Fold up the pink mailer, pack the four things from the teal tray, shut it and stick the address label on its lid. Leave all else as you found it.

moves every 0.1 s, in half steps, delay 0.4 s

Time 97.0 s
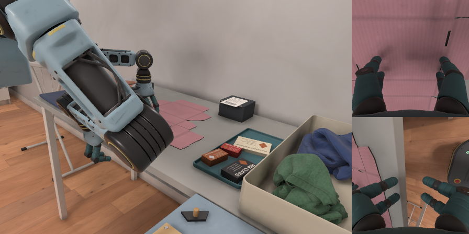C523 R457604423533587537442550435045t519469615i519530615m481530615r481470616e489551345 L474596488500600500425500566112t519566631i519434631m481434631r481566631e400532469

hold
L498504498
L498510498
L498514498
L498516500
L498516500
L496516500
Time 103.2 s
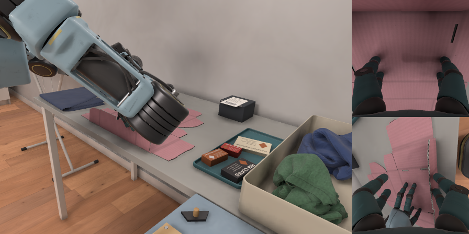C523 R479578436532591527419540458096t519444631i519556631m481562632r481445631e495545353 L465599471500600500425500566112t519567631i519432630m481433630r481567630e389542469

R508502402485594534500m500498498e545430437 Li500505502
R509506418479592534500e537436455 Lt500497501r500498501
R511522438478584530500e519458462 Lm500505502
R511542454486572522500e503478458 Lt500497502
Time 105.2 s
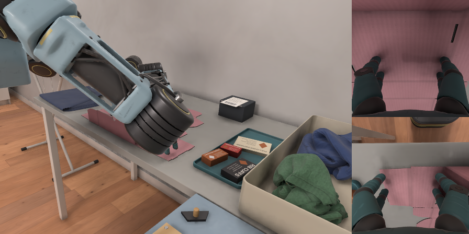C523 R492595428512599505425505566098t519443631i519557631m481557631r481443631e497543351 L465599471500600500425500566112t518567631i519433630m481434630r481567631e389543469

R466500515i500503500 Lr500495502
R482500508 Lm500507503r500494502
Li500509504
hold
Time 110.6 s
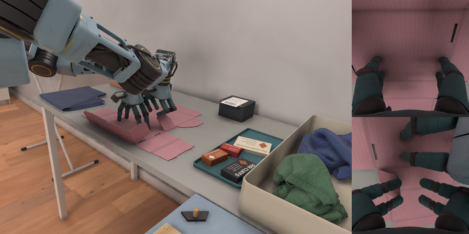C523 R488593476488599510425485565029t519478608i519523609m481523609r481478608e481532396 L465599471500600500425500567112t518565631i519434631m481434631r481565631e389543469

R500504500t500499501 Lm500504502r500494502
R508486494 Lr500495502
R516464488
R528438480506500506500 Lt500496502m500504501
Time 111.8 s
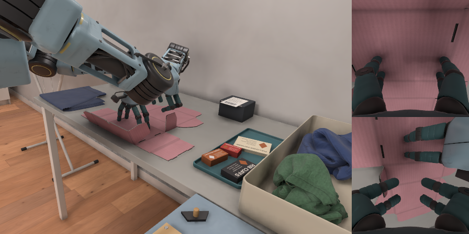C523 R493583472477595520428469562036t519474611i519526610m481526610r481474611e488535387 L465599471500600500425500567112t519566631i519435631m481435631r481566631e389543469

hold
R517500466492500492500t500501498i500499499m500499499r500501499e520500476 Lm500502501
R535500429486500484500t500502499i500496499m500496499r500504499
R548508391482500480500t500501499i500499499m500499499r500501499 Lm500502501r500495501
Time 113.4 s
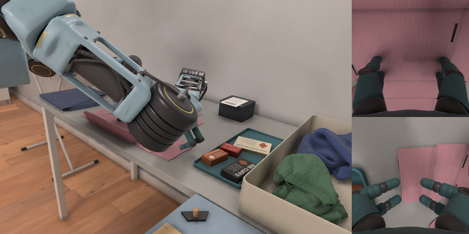C523 R510599423489599510425486565034t519475610i519525609m481524609r481475610e499541344 L465599471500600500425500567112t519566631i519434632m481434632r481565631e389543469

R484500514
R488492512
R490478508 Lt500497502
R488462512
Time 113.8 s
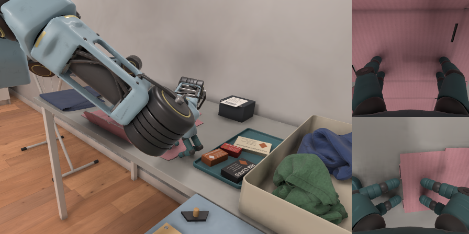C523 R509603424490599509425486565033t519475609i519525609m481524609r481475609e498542345 L465599471500600500425500567112t518566631i519434631m481434631r481566631e389543469

R482448516
R470442526t500503498
R461440537t500504497 Li500503501m500499500
R451448545
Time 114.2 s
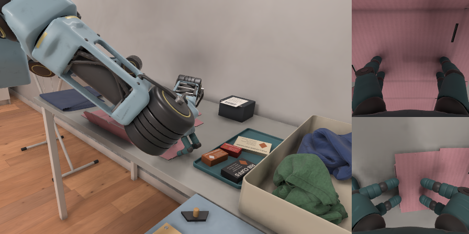C523 R508600424490599509425486565035t519473611i519525609m481524609r481475609e498542345 L465599471500600500425500567112t519567631i519435631m481435631r481566631e389543469

R449458547t500503497i500502501m500502501r500499501 Lt500495501i500502501
R468460530504500504500 Lm500498499
R498462504508500508500 Li500501501
R538480469514502516500t500499501m500501501 Lt500495502
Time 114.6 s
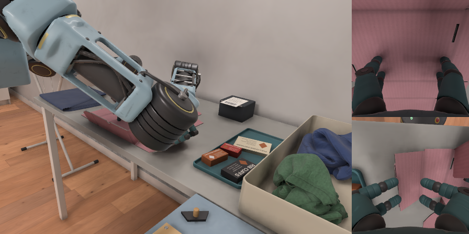C523 R504590428490599508425487565035t519473611i519525609m481524609r481475609e499540349 L465599471500600500426500567112t518567631i519436631m481436631r481567631e389542469

R559510449518502522500t500498502 Lm500499500
R559548449520502526500
R545574463522500526500
R522582482516500518500
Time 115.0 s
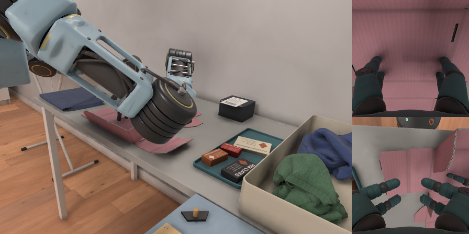C523 R501584430486598512426482564034t519475609i519526610m481526610r481474610e500540349 L465599472500600500426500567112t519566631i519434631m481434631r481565631e389542469

R502578498
R476554518 Li500502501
R459522535
R457476537 Lm500498500
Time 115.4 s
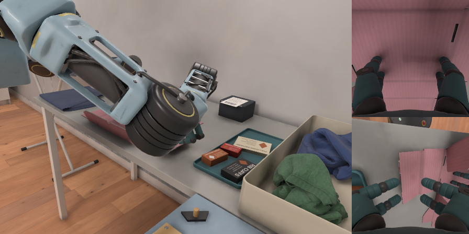C523 R509594424472593523430464561036t519474610i519526610m481526611r481474610e498540339 L465599472500600500426500567112t518566631i519434631m481434631r481566631e389542469

R463438535
R463418533 Li500501501
R457412539 Lr500497501
R449420545504500506500
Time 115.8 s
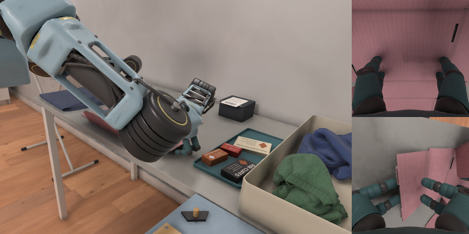C523 R504599428471593524430462561036t519474611i519526610m481526611r481474610e496543342 L465599472500600500426500567112t518566631i519434631m481434631r481566631e389542469

R443428551508500510500 Li500501500
R443444551510500512500
R445458547510500514500 Lm500499499
R449470543510500514500
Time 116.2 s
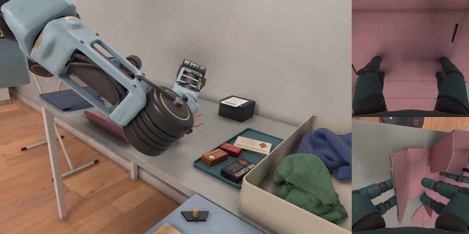C523 R496583435471592526431461561036t519474611i519526610m481526611r481474611e498542346 L465599472501600500426500567112t518566631i519434632m481434632r481566631e389543469

R455476539508500510500
R463472533502498502500
R470460526496500494500 Lm500498499
R472444524490500486500
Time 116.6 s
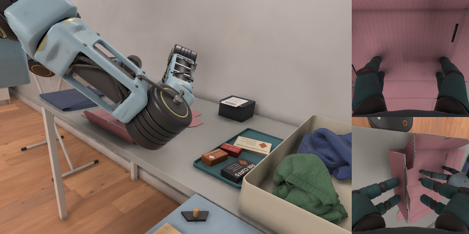C523 R488577442465589530433454559036t519474611i519526610m481526611r481474610e497543351 L465599472500600500426500567112t518566631i519434631m481434631r481566631e389543469

R474436522486500484500
R480450518488500486500
hold
hold
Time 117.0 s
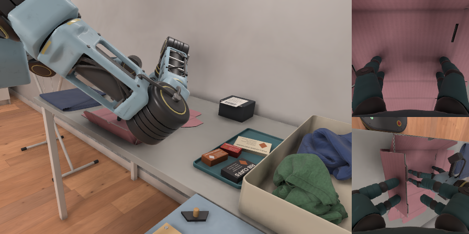C523 R482570447467590529433455559036t519474611i519526610m481526611r481474610e497542358 L465599472500600500426500567112t518566631i519434631m481434631r481566631e389542469

Li500501500r500498501
hold
Lm500499500
L492500502i500500501
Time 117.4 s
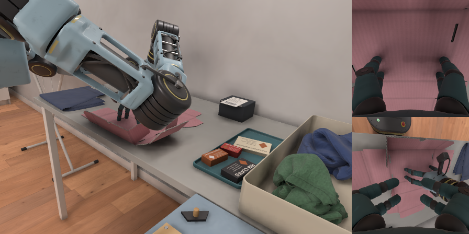C523 R480564449472593525430463561036t519474611i519526610m481526611r481474610e497540364 L465599472500600500426500567112t518566631i519434631m481434631r481566631e389542469

L484468510
R500500500494500494500t500489510i500513512m500513512r500487512 L474426520500498500500
R498496500484500480500t500480519i500526521m500525521r500475521 L466386531t501500500m500501500r500501500
R494494502471500466500t500465518i500535518m500535518r500465518e507458558 L440382529498498500500t500498499i500505500m500506501r500497500
R494494504459500453500t500472511i500529510m500529510r500471510e513430580 L406412521496498504500m500506500r500497499e429482549
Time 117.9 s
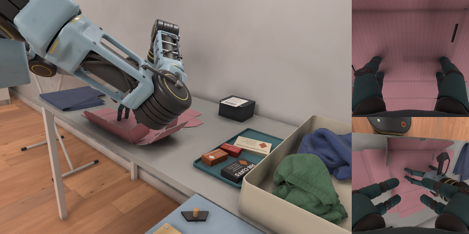C523 R480564449472593525430463561036t519474611i519526610m481526611r481474610e497540364 L465598472500600500426500567112t518565632i519433631m481433631r481565632e388543470

R486514514461500455500t500483503e509422582 L374450512494500506500t500498499m500505500e397474560
R470546528t500493500r500492500e495446572 L352480502492500508500t500497499i500503499m500504500r500497499e373460564
R455578539i500503500 L342494496490500510500i500504500m500504500r500496500e361460552
R447596543498500496500 L338500491488500510500t499500500i500501500m500502500r500499500e358466530
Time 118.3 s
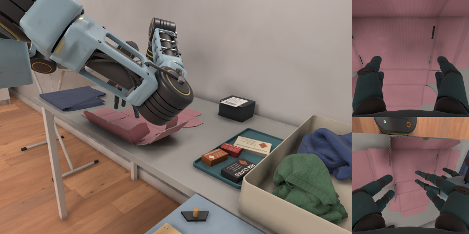C523 R480564449483597514427478564092t519446630i519554630m481554631r481447630e499534372 L458582476500600500425500566109t519561632i519436632m481436631r481563632e380540477

R455606535 L340502484490500512500t500494501i500509502m500510502r500490502
R468610522 L344504476492500512500t500499500i500499500m500501500r500499500
R482602510502500500500 L355518464498502510500t500495500i500507501m500507501r500493501
R492584502 L375536454508502506500t500502499i500498499m500497499r500503499
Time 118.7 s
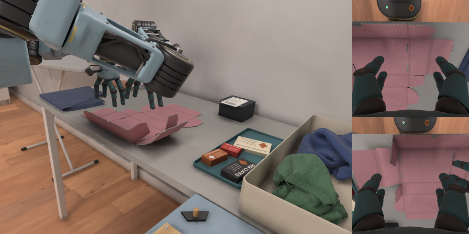C523 R476572454500600499425500566112t519434631i519566631m481566631r481434631e496529382 L435578478497600497425500566101t519558631i519441631m481441631r481559631e358534486

R496564498 L409562455516500498500i500499499
R498546496 L452588471524500490500
R500538496 L494584498526500484500
R500534498 L528560528524502482500
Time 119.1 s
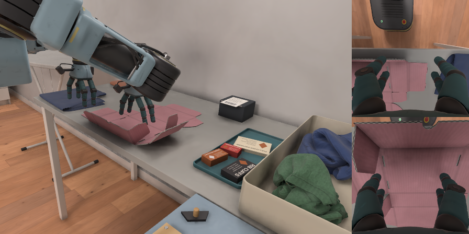C523 R471590458500600499425501566112t519434631i519566631m481566631r481434631e490534385 L410580474493600494425499566094t518554631i519445632m481446632r481554632e335529485

R500528498 L551530549518500486500
L563510563
Rt500501500 L573502561
Rr500501501 L581500551502500498500
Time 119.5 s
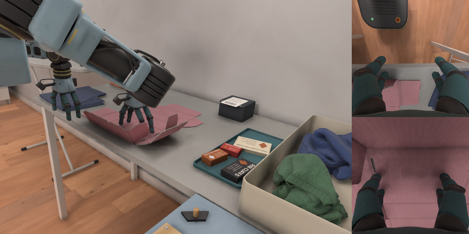C523 R470598458500600500425500566112t519434631i519566631m481566631r481434631e489537385 L402593471499600507425494565098t518557631i519443631m481443631r481557631e329530482

Rt500502501 L585500533
Rr500502501 L584498513
Rt500503501 L580498501
L572498497
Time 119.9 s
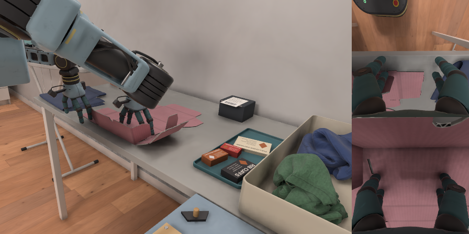C523 R470599458500600501425500566112t519433630i519566631m481566631r481433630e489537384 L413595481503599512424494565098t518557631i519443631m481443631r481557631e337534483

L562498491
Rt500503501r500503501 L554498479
Ri500499501 L544500469
L535500461i500497499
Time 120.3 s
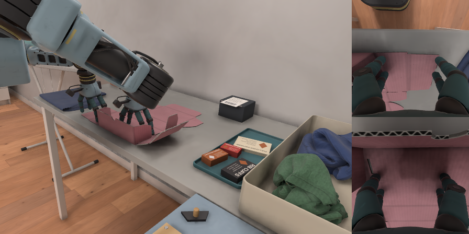C523 R470599458500600500425500566112t519433631i519566631m481566631r481433631e489537385 L426595484503599513424494565098t518557631i519443631m481443631r481557631e350538483

Rt500503502r500503502 L525500466
R500516498i500498501 L514500478i500496499
Rt500504502
Li500497499
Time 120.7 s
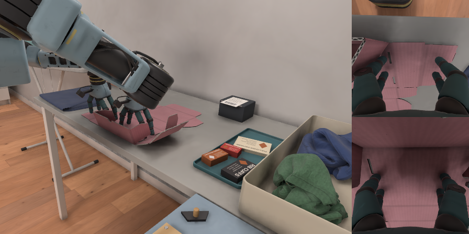C523 R470599458500600501425500566112t519433630i519567631m481566631r481433631e489537384 L435595480504599513424494565096t518557631i519445632m481443631r481557631e358541481

hold
Rm500499500
Rr500503501
hold
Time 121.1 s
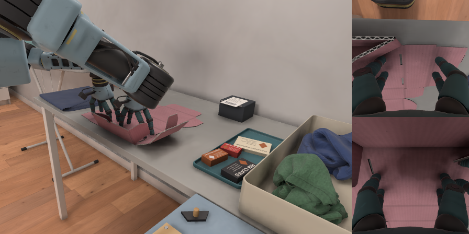C523 R470599458500600500425500566112t519433631i519567631m481566631r481433631e489537385 L437595477504599513424494565098t518557631i519443631m481443631r481557631e360542481

Ri500497501 L502500500
Rr500504501 L504502500
Li500499500
Rt500504501
Ri500497501
hold
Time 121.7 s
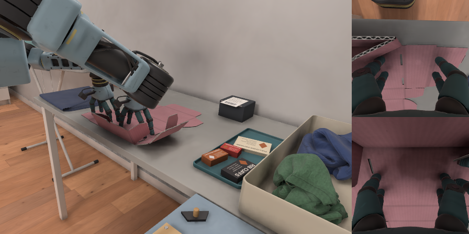C523 R470599458500600500425500566112t519434631i519567631m481566631r481434631e489537385 L437595477504599513424494565099t518557631i519442631m481443631r481557631e360542481

Ri500496501 Li500500501
L498500504498500500500t500493500i500506500m500505500r500495500
L490502520494500502500t500487500i500512500m500511500r500489500
Rm500498501 L483506544488500504500t500487498m500511500r500489500
L483508570480500504500t500488489i500511496m500511496r500489496
L491510590476500502500t500483482i500512488m500511489r500489489
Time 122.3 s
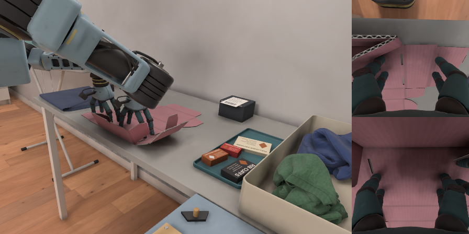C523 R470599458500600500425500566112t519434631i519567630m481567631r481434631e489537385 L438596477504599513424495565097t518556631i519442631m481444631r481556631e360542481

Ri500496502 L519506596480502498500t500485484i500516484m500515484r500485484
Rt499504502 L543504591484502492500t500489489i500515484m500515484r500485484
Ri500495502 L563502583488500488500t500496496i500512488m500512488r500488488
Rm500498502 L567502575490500488500t500498497i500508492m500508491r500492491
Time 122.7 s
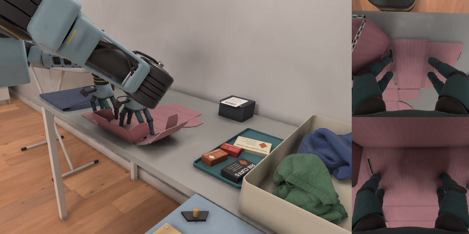C523 R470599458500600500425500566112t519434631i519567630m481567631r481434631e489537385 L435597486502600503425499566064t519537622i519457628m481457628r481543628e358539482

L561504563494500490500t500499498i500503496m500503496r500497496
L551508549496500490500i500502498m500502498r500498498
Rt500505501 L536518531t500497499i500503499m500503499r500497499
Rr500505502 L524526518t500499500i500500499m500501499r500499499
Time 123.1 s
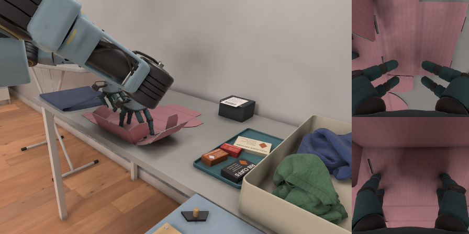C523 R470599458500600500425500566112t518433631i519566631m481566631r481434631e489537385 L444598501506600493425509566037t519526611i519473612m481473612r481527612e367537483

L514532506
Rt500505502i500495502m500497500 L508530500t500501500i500499500
L508520494
L512512490500500500500
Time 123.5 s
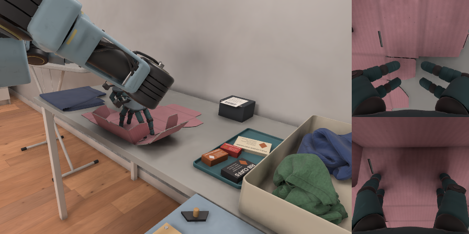C523 R470599458500600501425500566112t518434631i519566631m481567632r481434631e489537384 L451600507510599491426514565032t519524609i519476610m481476610r481524610e376536482

L514506488
L516502486
L512492490t500501501r500501501
L510480490
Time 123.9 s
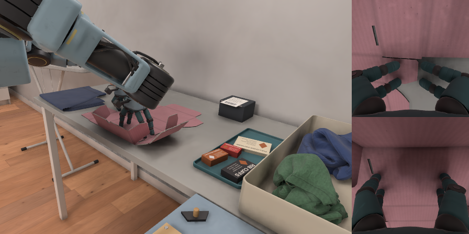C523 R470599458500600500425500566112t519434631i519566631m481566631r481434631e489537385 L452603507510599491426513565033t519524609i519475609m481475609r481524609e378536480

L512464488
Ri500495503 L518450484
Rr500506503 L530440476t500499500i500501500m500501500r500499500
Rt500506503m500497502 L541440463t500497498i500504498m500504498r500496498
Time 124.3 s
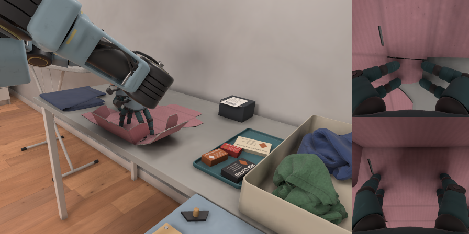C523 R470599458500600500425500566112t519434631i519566631m481566631r481433631e489537385 L454602505510599491426513565035t519526610i519475609m481475609r481526610e379536480

L551448453t500496498i500505498m500505498r500494497
Ri500496501 L559462445e540484491
Rm500499501 L563482443
Rr500507503 L559500447t500497500r500495499
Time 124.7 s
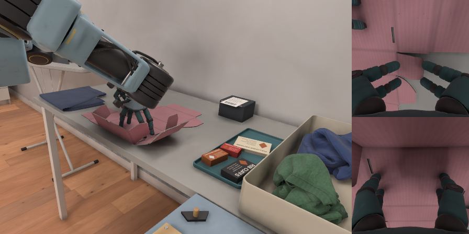C523 R470599458500600500425500566112t519434631i519565632m481565631r481433631e489537384 L457593503510599492425513565035t519527611i519476609m481476609r481527611e380534481

Rr500507502 L551514455t500499501r500498500
Rm500498500r500507502 L543520461t500502501i500499501m500499501r500500501
Rt500505501 L535526467i500498501m500498501r500502502
Rt500504501 L532528472t500504502m500497501r500503502
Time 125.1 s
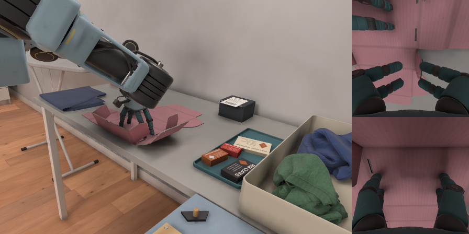C523 R471598458500600500425500566112t519434632i519566631m481566632r481433631e489537385 L466587495510599491426513566025t519521607i519480608m481480607r481521607e388531479

L526530476i500498501r500503502
L520530480498500498500m500498501
Rr500506502 L514530488492500490500t500504502i500498501m500498501r500504502
Rt499503501 L508528494486500482500t500504502i500497501m500497501r500505502
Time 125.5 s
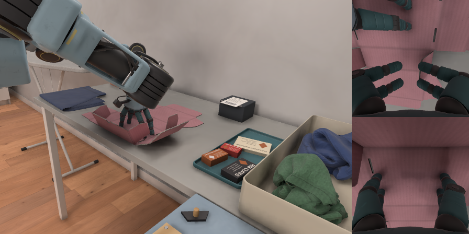C523 R471599458500600500425500566112t519435632i519567631m481567631r481434631e489537385 L473590489510599491426513565026t519520607i519478608m481479608r481520607e394531475

Rm500497502 L504524498t500504502i500497502m500497502r500505503
L500518500492500490500i500497501r500504502
Rt500503501r500506502
Ri500494501m500497501 L498502500
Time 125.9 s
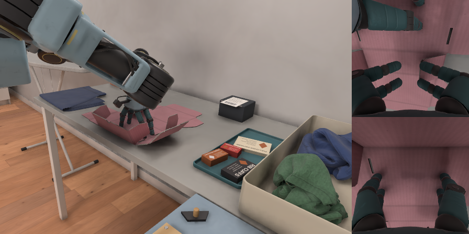C523 R471599458500600500425500566112t519435631i519567631m481567631r481434631e489537385 L476595486514598488426519565031t519524609i519476609m481476609r481523609e395533473

L492484506
L484462512
Ri500495502r500507502 L476436522496500494500
Rm500497501 L470424526490500490500
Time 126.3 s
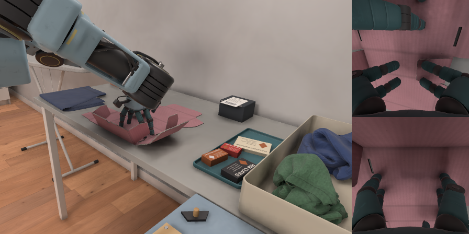C523 R471599458500600500425500566112t518434631i519566631m481566631r481434631e489537385 L476597486518597484427524564036t519526610i519474610m481474611r481526610e394534473

L476440522490500490500
Rt500503501 L486466512494500494500
hold
hold
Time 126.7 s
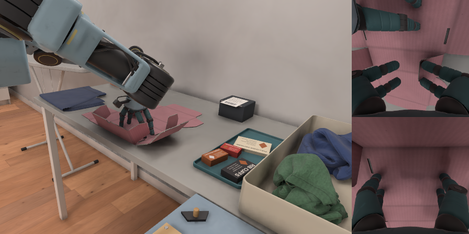C523 R470599458500600500425500566112t519434631i519566631m481566631r481434631e489537385 L473588488521596482428527564036t519526610i519474610m481474611r481526611e388534477

hold
Rr500507503
Ri500495503
hold
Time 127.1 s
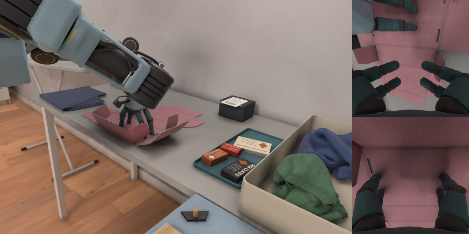C523 R470599458500600500425500566112t519434631i519566631m481566631r481434631e489537385 L472583490523595480429531563036t519526610i519474610m481474611r481526611e386533479

L496500502t500499499i500501499m500501499r500499499
Ri500495502 L466500511506500508500t500498499i500503499m500503499r500497499
Rm500497502 L428500521514500516500t500499499i500501499m500501499r500499499
Rr500508503 L390506528518500520500t500498499i500504499m500503499r500496499
